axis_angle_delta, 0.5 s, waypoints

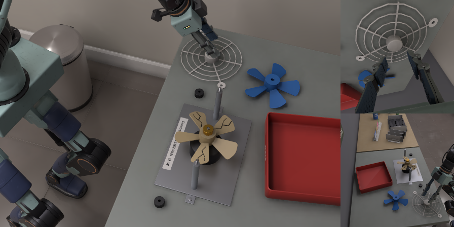R 464 397 70, 39 36 -84, -55 83 10, 50. Base. Camera 822 -453 1018, -29 50 -82, 86 51 0

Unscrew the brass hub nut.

position: 3.2 -6.9 7.3; rotation: 0.24 0.41 -0.88 61.0; gripper: 5.0
base: 0.0 0.0 0.0
